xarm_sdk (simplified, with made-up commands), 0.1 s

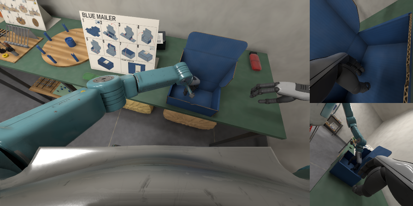R 357 -432 955, 20 32 -93, 43 82 38, 33, tips 15 23 124, 21 71 125, 4 71 125. L 471 -192 824, -3 3 -100, -59 81 4, 33, tips 15 -23 124, 21 -72 126, 4 -70 125. Base. Head 0 63. Camera 122 0 1368, 45 0 -89, 0 -100 0
right.set_servo_cartesian([356.9, -431.9, 955.1, 157.8, 1.7, 151.6])
right.set_gripper_position(290)
right.move_thumb(14.9, 23.0, 124.4)
right.move_index(21.2, 70.7, 125.4)
right.move_middle(4.1, 70.6, 125.0)
left.set_servo_cartesian([471.2, -191.9, 824.3, 177.9, -0.4, -144.0])
left.set_gripper_position(292)
left.move_thumb(14.6, -23.0, 124.3)
left.move_index(21.2, -71.6, 125.9)
left.move_middle(4.0, -70.4, 125.2)
base.move(0.0, 0.0, 0.0)
head.move(0.0, 63.0)

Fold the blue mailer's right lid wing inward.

right.set_servo_cartesian([356.9, -432.0, 954.6, 157.8, 1.6, 151.6])
right.set_gripper_position(291)
right.move_thumb(15.0, 22.9, 124.4)
right.move_index(20.9, 71.0, 125.7)
right.move_middle(4.1, 70.7, 125.0)
left.set_servo_cartesian([478.2, -194.9, 831.3, 178.0, -0.3, -143.9])
left.set_gripper_position(293)
left.move_thumb(14.5, -23.2, 124.2)
left.move_index(21.2, -71.4, 125.9)
left.move_middle(4.7, -70.7, 125.2)
base.move(0.0, -0.1, 0.0)
head.move(0.0, 62.9)
